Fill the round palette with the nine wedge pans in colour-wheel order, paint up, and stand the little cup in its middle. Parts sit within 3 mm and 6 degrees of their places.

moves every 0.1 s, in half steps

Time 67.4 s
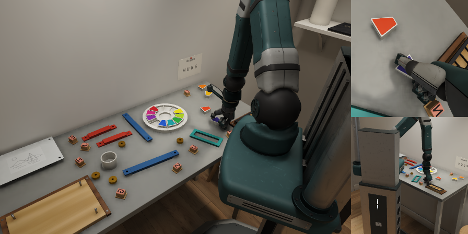C536 R547667453456580459559560554000t579579580i523542561m505541564e558522436

R498458501498498501500
R492444500500492500500
R481444500500482500500t501499499
R463458501500464500500t504498498
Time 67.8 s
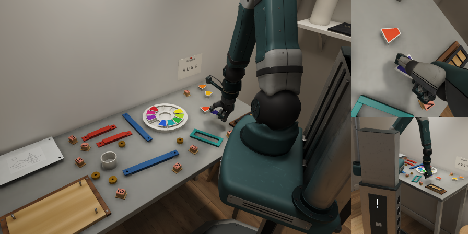C536 R545657453458580457555560558000t579579580i523542561m505541564e558515427

R444474503500446500500t504498497
R428488504500430500500t503499497
R418496505498420501500t500500499
R416500507500416500500t496502501
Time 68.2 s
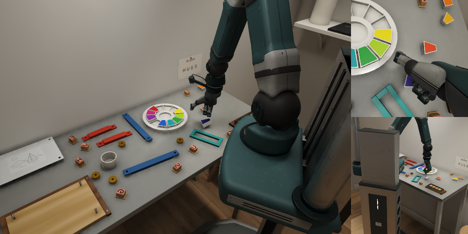C536 R530653453487580441518560578000t583577577i522542561m505541564e550514424

R431502507500432500500t495503502
R463500503500466500500t495503502
hold
R503500501500500500500
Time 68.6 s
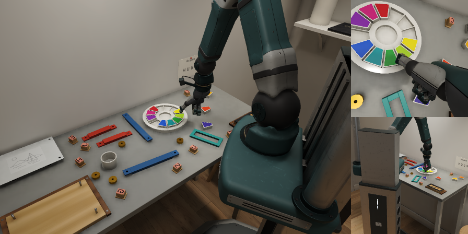C536 R524653453500580440499560580000t577580579i522542561m505541564e544516425

hold
hold
Rt502497501
hold
Rt502496501
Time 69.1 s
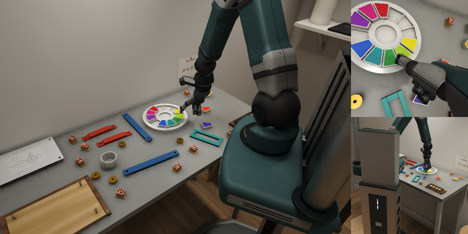C536 R524654453501580440499560580000t578578580i522542561m505541564e544516425

Rt502497501
Rt503497500
Rt503497500
Rt503497500
